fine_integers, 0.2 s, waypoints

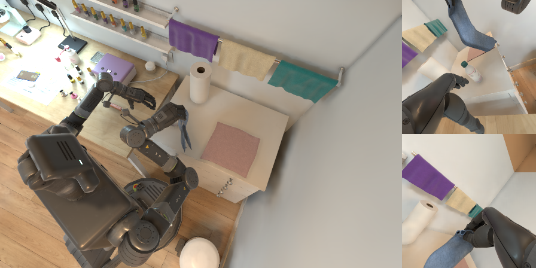R 429 35 638, 66 -8 -74, 74 -10 67, 0, tips 15 41 125, 20 54 126, 3 53 125, -12 47 122, -28 49 109. L 391 280 431, 11 -14 -98, -63 75 -18, 96, tips 15 12 123, 21 -106 124, 4 -106 125, -13 -107 122, -28 -104 102. Base. Camera 148 -302 1397, 33 25 -91, 69 -73 5
42887,3542,63754,18934,16629,6385,0,1451,4051,12520,1960,5403,12644,329,5297,12537,-1238,4706,12153,-2803,4928,10868,39115,27986,43109,-10525,28858,-2586,9600,1506,1199,12309,2110,-10566,12423,400,-10620,12530,-1255,-10690,12154,-2815,-10436,10222,0,0,0

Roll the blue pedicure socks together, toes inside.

41668,3804,63014,18302,17481,6726,26,1842,7379,10895,1953,3351,11732,438,4422,12104,-1232,4786,12141,-2794,4991,10916,39124,27982,43097,-10526,28859,-2585,9600,1505,1199,12309,2111,-10566,12424,400,-10620,12530,-1256,-10691,12154,-2816,-10436,10223,8,-3,1
